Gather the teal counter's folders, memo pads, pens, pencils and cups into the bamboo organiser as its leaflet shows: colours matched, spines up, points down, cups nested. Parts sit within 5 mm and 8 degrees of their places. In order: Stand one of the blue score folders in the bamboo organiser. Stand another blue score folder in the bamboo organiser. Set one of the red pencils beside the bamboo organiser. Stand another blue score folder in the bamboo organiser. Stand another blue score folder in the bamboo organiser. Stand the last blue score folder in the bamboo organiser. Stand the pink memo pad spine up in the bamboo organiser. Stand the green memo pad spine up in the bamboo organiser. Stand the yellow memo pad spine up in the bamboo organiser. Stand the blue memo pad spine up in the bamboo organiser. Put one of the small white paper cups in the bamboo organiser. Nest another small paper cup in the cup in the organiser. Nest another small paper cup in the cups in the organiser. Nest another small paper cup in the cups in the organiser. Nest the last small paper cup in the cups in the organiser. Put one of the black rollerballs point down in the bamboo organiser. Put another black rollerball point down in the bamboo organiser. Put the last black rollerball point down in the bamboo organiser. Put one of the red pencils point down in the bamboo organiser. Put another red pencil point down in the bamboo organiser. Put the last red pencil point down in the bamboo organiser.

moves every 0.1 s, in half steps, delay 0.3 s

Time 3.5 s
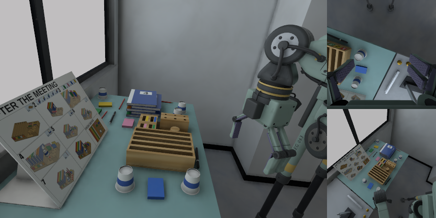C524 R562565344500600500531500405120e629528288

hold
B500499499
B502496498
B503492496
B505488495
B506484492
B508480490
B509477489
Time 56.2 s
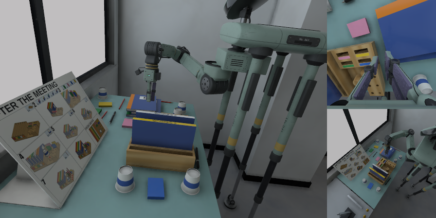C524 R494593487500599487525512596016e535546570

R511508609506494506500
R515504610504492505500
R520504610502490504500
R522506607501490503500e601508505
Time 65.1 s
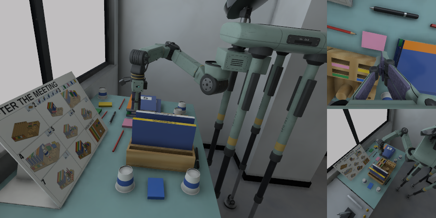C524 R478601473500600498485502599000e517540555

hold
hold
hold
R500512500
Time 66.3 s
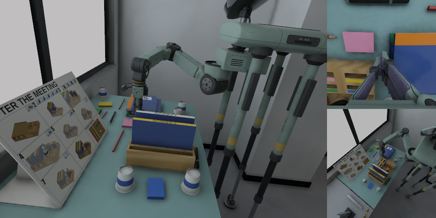C524 R480612478500600501497499600000e520541559

R499506531
R499500549
R499498561
R499498554
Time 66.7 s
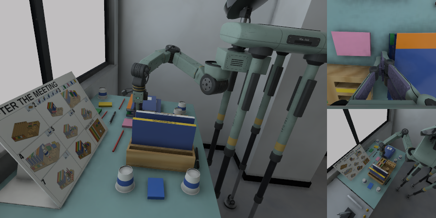C524 R479618480500600500497500600000e520545560

R500500540
R499500523
hold
hold
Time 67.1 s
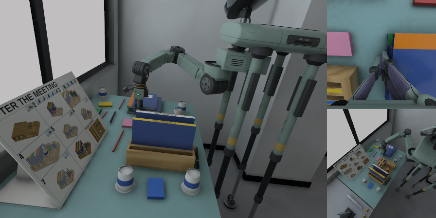C524 R479618491500600500498500600000e528546566

hold
R500484493
R499464487503502499500
R492436490512506500500
R490422501516506501500
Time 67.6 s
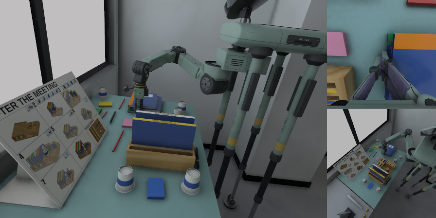C524 R479618493500600500498500600000e530546567

R499440535503502499500
R511474571485498497540
R516484601485498497540
R517482603494498498540
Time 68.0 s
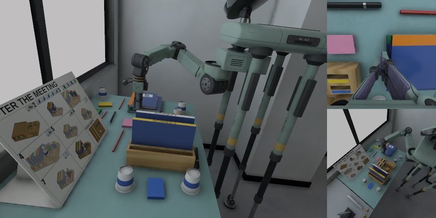C524 R478606492499600507500493600000e528537563

R516484601500500500540e580518535
R514490592500500500540
R511496569502500501540
R506496542503500499540
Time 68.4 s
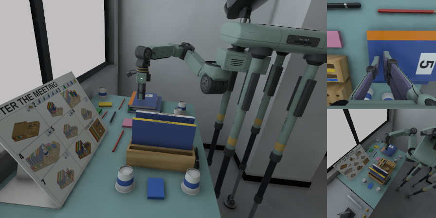C524 R481600509500600500499500600012e545540573

R505498522503500499540
R502500508501500498540
R500500500500500500540
R498500499500500500540
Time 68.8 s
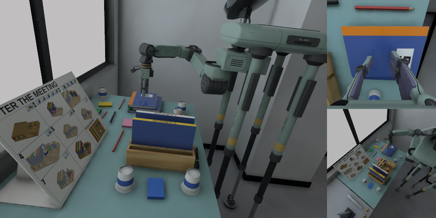C524 R483599524500600500499500600048e556543577

R500500500500500500540
R500500500
hold
hold
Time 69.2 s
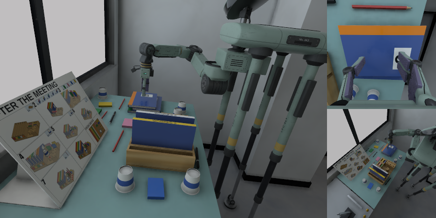C524 R483599525500600500499500600084e557543577

hold
R500512500
R500526500
R500538500
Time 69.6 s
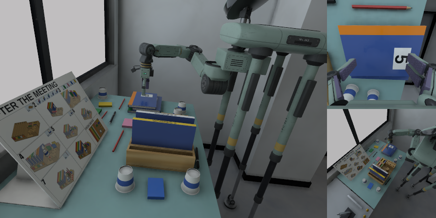C524 R483599525500600500499500600115e557543577

R500542500
R500534500
R502526501
R500518500
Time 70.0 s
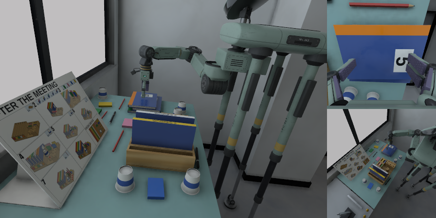C524 R483603526500600500499500600115e557545578

R500514500
hold
hold
hold
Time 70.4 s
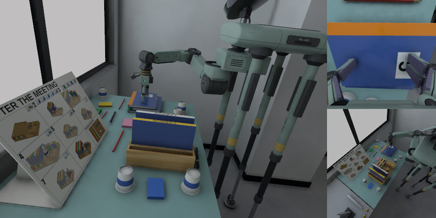C524 R483609526500600500499500600115e556548579

R500504500
hold
R501504503500504500500
R500504504500510500500
R500504507500516500500
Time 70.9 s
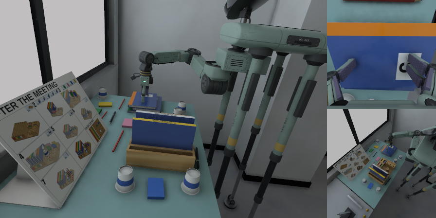C524 R483610525500600500499500600115e556548579

R502504508500522500500
R501504510500526500500
R501504510500526500500
R501506510500526500500
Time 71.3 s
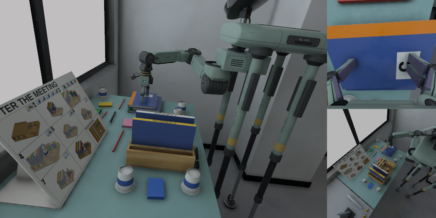C524 R483610526500600500507500600116e557548579

R501506510500528500500
R500504512500528500500
R500504512500528500500
R501506510500528500500
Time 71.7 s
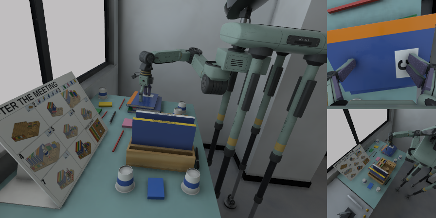C524 R483610528500600500525500597116e558547579

R501506510500528500500
R501506510500528500500
R502506511500528500500
R502504511500528500500
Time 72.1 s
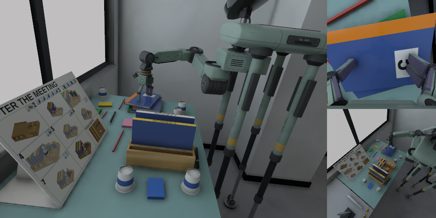C524 R483610530500600500543500590116e560546579

R501504510500526500500
R501506510500528500500
R501506510500528500500
R501504510500528500500
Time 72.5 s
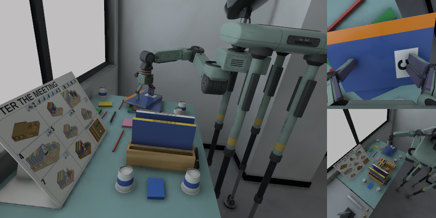C524 R484610532500600500559500580116e561544578

R501504510500528500500
R501506510500528500500
R501506510500526500500
R501504510500526500500
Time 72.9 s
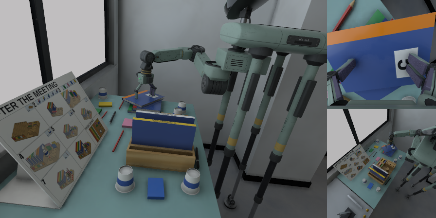C524 R484610534500600500574500568116e562543578

R501506513500528500500
R501506513500528500500
R500504512500528500500
R499506509500528500500
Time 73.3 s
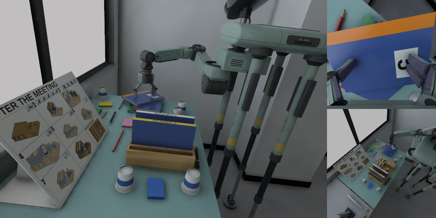C524 R484610536500600500585500553116e563541578

R501506510500528500500
R501504510500528500500
R501506510500526500500
R502506508500526500500
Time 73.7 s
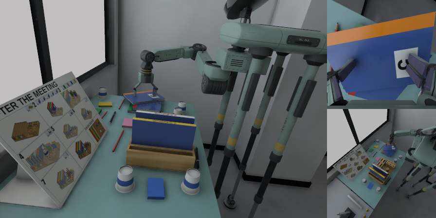C524 R484610538500600500593500536116e564540578

R502506511500528500500
R502506511500528500500
R501506510500528500500
R501504510500528500500
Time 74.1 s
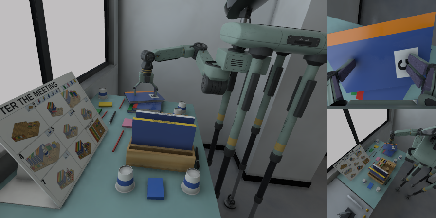C524 R484610540500600500598500518116e565539577

R500504512500528500500
R501506510500526500500
R502506508500522500500
R500506507500518500500
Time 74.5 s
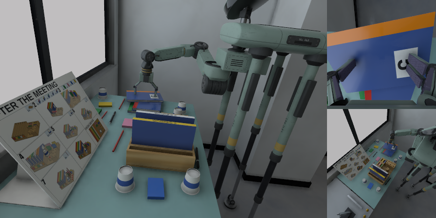C524 R484610542500600500600500498116e566537577

R501506506500514500500
hold
hold
hold
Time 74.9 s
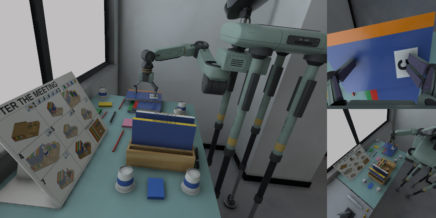C524 R484610544500600500599500484116e567536577

R500488500500502500504e501512506
R502472501498502499500e508522510
R503466507483506496500e514530511
R505470515467512493460e520538513
R507474526457520489460e522544514
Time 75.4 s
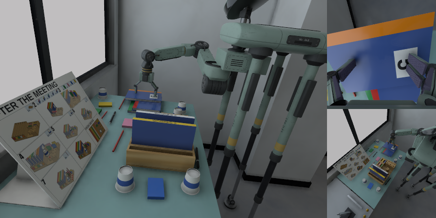C524 R484609544500600500598500482116e567536577

R511476535452526486460
R513480539453530484460
R512484541456532484460
R510486540458534485460
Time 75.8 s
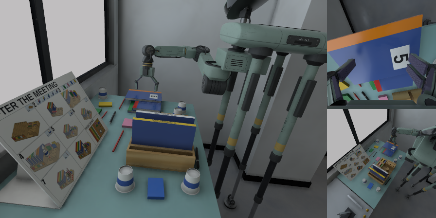C524 R485603547504598481596491475114e571544580

R508488539459536486460
R507492538460538484460
R506496535461538482466
R504500534461538482500
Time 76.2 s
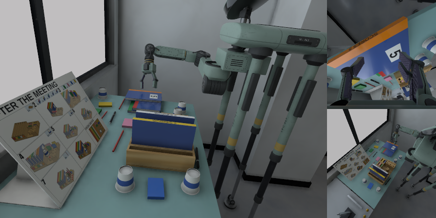C524 R488599555506585448586470460079e574552581

R506504532461538482500
R506510532461538482500
R502512530462538481500
R502518527462536478500
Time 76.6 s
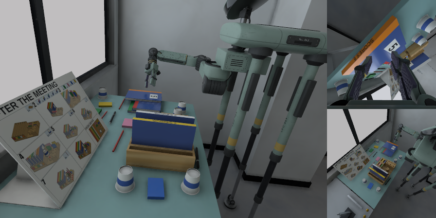C524 R489597562497567426569447450042e577560582

R501524524459534479500
R501532520457530477500
R501534517457528475500
R500536512455526474500
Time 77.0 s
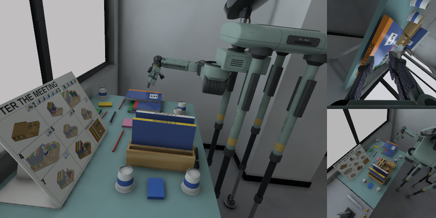C524 R490600569483545412545425452036e581569583

R500536507456522472500
R498534503460520474500
R497526501465516477500
R498518499474512481500e509512497
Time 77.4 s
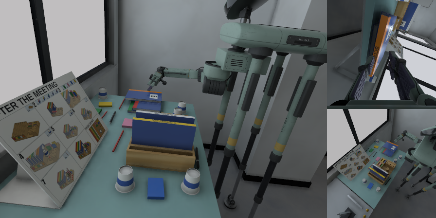C524 R490607573470521407522406472036e584580581

R500510500483508486500e507496500
R500502500492504495500e504492500
R500502500
hold
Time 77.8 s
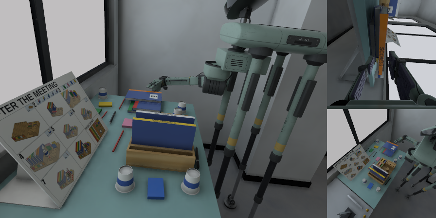C524 R489613573460502408503400496036e585587580

hold
R494498484e501486503
R486498470e502474504
R484498459
